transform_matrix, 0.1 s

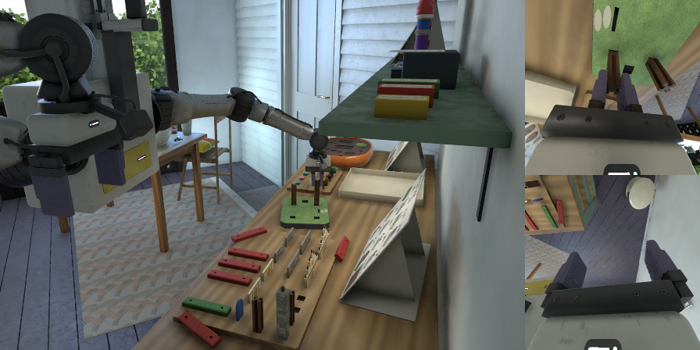R 312 -413 501, 0 0 -100, 0 -100 0, 94. L 455 679 120, 0 0 -100, -99 -16 0, 19. Base. Camera 664 -821 690, -26 91 -34, 96 27 -2
right matrix: 1.000 -0.001 0.000 0.312 -0.001 -1.000 0.000 -0.413 0.000 0.000 -1.000 0.501; gripper: 0.094
left matrix: 0.165 -0.986 -0.002 0.455 -0.986 -0.165 0.000 0.679 0.000 0.002 -1.000 0.120; gripper: 0.019
base: 0.000 0.000 0.000

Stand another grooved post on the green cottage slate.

left matrix: 0.165 -0.986 -0.002 0.455 -0.986 -0.165 0.000 0.678 -0.001 0.002 -1.000 0.114; gripper: 0.000
